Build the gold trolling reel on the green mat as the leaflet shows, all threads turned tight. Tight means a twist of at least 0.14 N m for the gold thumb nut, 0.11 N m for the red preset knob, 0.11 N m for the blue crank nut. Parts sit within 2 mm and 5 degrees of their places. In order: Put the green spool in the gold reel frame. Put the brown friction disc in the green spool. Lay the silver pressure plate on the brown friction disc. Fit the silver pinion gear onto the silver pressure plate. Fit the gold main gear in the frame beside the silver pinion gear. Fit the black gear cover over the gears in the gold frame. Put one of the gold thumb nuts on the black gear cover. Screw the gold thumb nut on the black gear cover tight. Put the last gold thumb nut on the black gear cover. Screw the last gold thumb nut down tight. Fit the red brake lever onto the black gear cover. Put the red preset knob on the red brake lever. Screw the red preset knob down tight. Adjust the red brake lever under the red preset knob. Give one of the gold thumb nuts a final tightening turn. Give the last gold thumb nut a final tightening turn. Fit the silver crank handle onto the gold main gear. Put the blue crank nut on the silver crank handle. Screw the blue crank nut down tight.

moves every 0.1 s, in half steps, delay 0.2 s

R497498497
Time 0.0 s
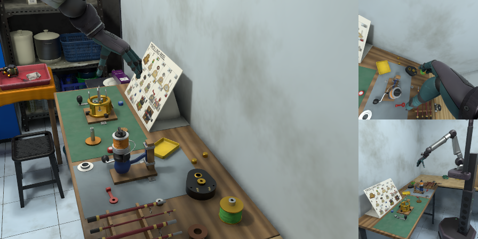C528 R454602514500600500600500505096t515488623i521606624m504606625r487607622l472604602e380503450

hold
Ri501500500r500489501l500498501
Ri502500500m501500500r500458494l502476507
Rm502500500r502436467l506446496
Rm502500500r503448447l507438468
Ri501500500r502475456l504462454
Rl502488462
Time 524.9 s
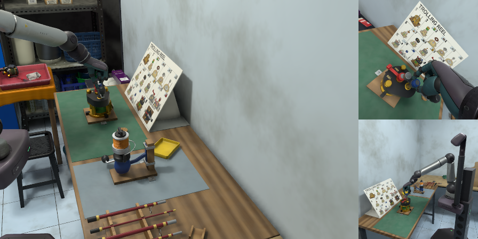C528 R415655613500600500585500552001t503535624i527557626m506545569r490542562l479540556e343567533

Rt514507498i494491496
Rt515508497i494491496
Rt515509497i494490496
Rt515510497i495489496
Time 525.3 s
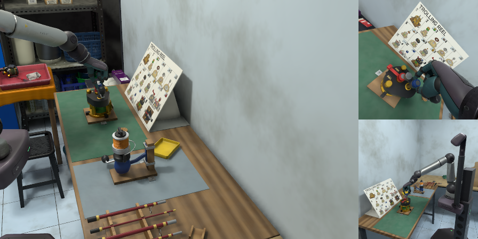C528 R415655614500600500585500552004t504533624i523560626m506545569r490542562l479540556e343567533

hold
Rt510510498i499489497
Rt510502500i499496499
Rt507495501i499504500
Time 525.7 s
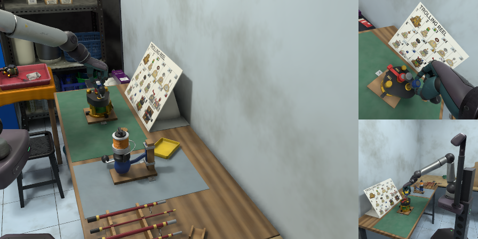C528 R415655614500600500585500552008t508530624i517563626m506545569r490542562l479540556e343567533

Rt506494500i499505499
Rt504496500
Rt500498500
Rt499499500
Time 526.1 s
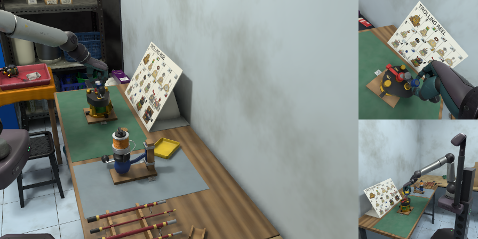C528 R415655613500600500585500552015t517526624i515566626m506545569r490542562l479540556e343567533

Rt499500500
Rm500500501
Rt499501500m500499504r500499503l500500502
hold
Rt499505500i500495500m500499504r500499503l500499503
hold
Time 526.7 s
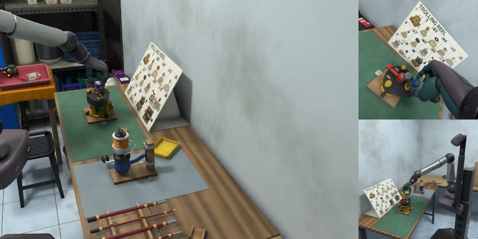C528 R415655613500600500585500552016t515525624i515568626m507544572r490541564l479540557e343567533

Rt500504500i500494500
Rt500501500i500499500
Rt501507498i502491497m500500499r500500499l500500499
Rt502515495i503483494m500500497r500500497l501500497
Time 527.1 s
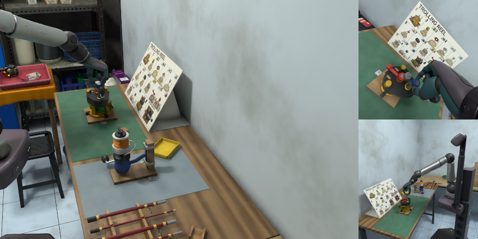C528 R415655613500600500585500552009t515529624i516564625m507544574r490540565l479539559e343567533

R499500497500504500500t502521493i504478492
R499498497500516500500m500500497r500500497
R499498497500530500500m500500497r500500497l501500497
R498498499500540500500m500500497
R498498499501542498500m500500497r500500497
R499498497501530498500m500500497r500500497l500500498
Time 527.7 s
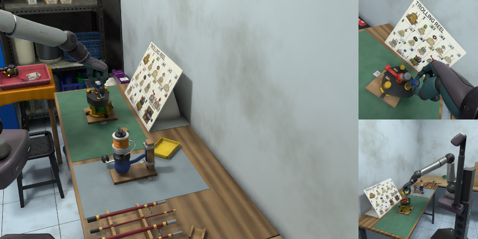C528 R415655613500600500591500542008t515530624i517563625m507544570r490540561l479539556e341567535

hold
Rt507520493m500500497r500501498l500501498
hold
Rm500500497r499501498
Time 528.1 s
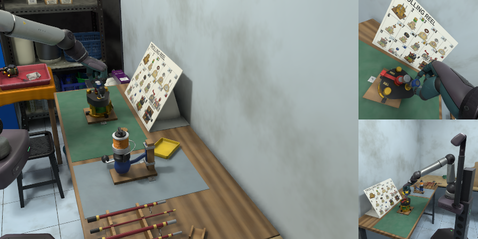C528 R415655614501600500597499526008t512530624i518562625m507544567r491540559l479539553e340568538

hold
Rt508520493m500501498r499501499l500501499
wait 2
R498498499500506500500r500502499l500501499
R496498499500512500500
R496498499500516500500
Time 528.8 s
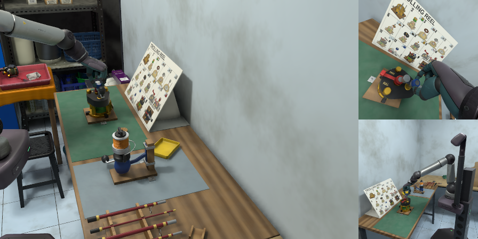C528 R415655613501600500596499526008t513531624i518562625m507545563r490542557l479541551e340568538

R497498497500516500500t509520493
R499498497500516500500
R499498497500516500500
R499498497500512500500
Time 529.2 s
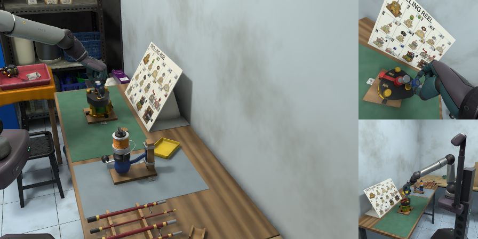C528 R415655613501600500598499518008t513531624i518563625m507545563r490543556l478542551e339569540

Rt511520493
hold
hold
hold
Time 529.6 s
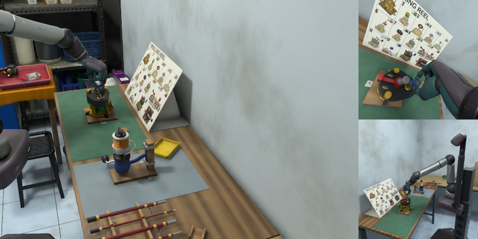C528 R415655613501600500599499512008t514531624i518563625m507545563r490543556l478542551e338569541

R499498497500508500500
R497498497500514500500
hold
R496498499500508500500t511520493i500480492
hold
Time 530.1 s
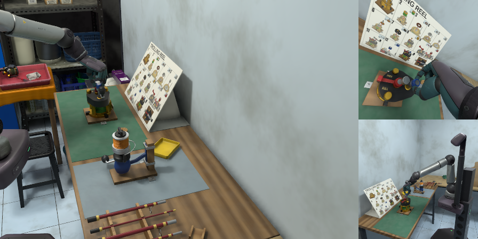C528 R415655613501600500600499507008t514531624i518563626m507545563r490543556l478542551e338570542

hold
Rt512520493i503481493
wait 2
Rt506510497i501490497
Rt499500500i499500500
Rt500498500i500502500
Rt500496500i500503500
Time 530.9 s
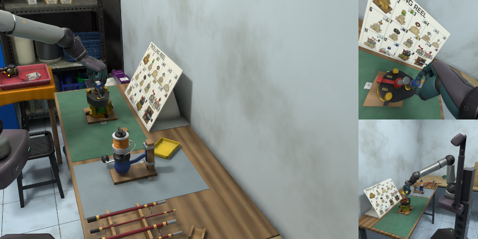C528 R415655614501600500600499506010t514530624i515565625m507545563r490543556l478542551e338570543

R499498496t501493500i500505500m500500502r500499502l500499501
Ri500505499m500499507r500497504l501497503
Ri500504500m500498508r500499505l500499504
Rt501498501i500501500m500499507r500499503l500499503
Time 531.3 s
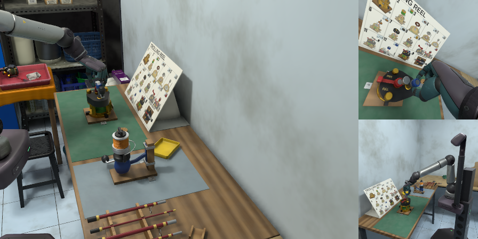C528 R415655613501600500600499505018t514524624i515570625m507544565r490542558l478541552e338570543

Rm499500505r500501504l500499506
hold
Rr500501503
Rm500500501r500500502
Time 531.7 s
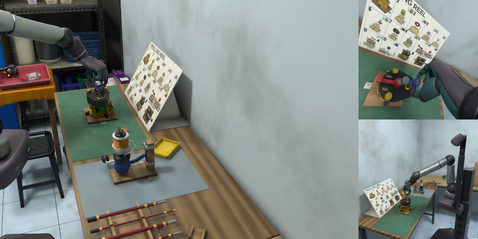C528 R415655613500600500600499505021t515522625i515572625m506543573r490542563l478539558e338570543

hold
Rr500499501
R499488497r500499501
R499468497
R495442494t500489500i500511500r500499501
R492420487t500477500i500523500
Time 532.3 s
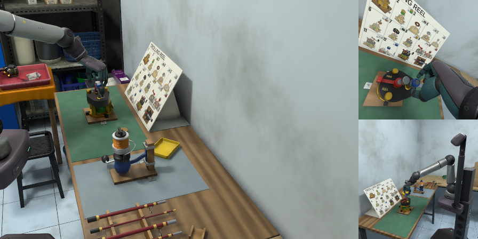C528 R415654613500600500600499505021t515522625i515572625m506543574r490541565l478539559e338569542

R481410473t500469498i500529499
R468416454t500475498i500521499
R455432438i500513498
R447448427
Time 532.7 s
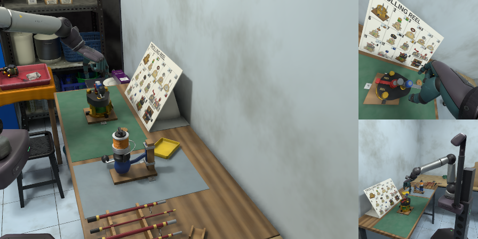C528 R413641611501600500600499505059t515497625i515598626m506543574r490540566l478539559e338566532

R449464429
R457474443
R470484461
hold
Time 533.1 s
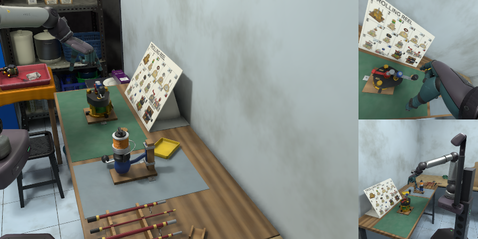C528 R404632599501600501600499505072t515488623i515606624m506543574r490540566l478539559e340564513

R494496492
hold
hold
hold
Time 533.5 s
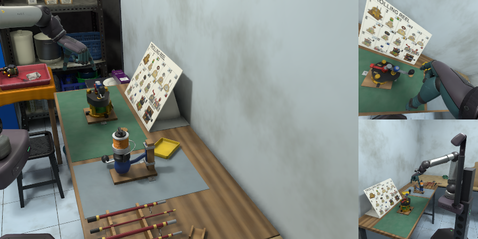C528 R401630595501600500600499505072t515488623i515606624m506543574r490540566l478539559e341564509

hold
hold
hold
hold
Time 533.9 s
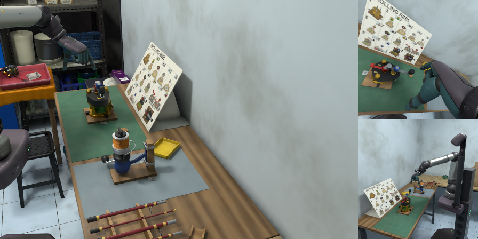C528 R401630595501600500600499505072t515488623i515606624m506543574r490540566l478539559e341564509

hold
hold
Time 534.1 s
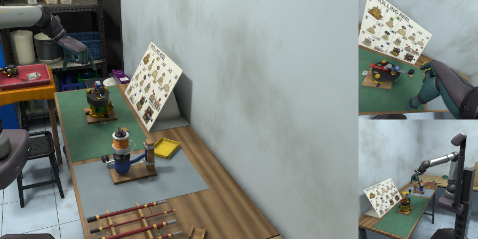C528 R401630595500600500600500505072t515488623i515606624m506543574r490540566l478539559e341564509

hold
hold
hold
hold
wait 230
done
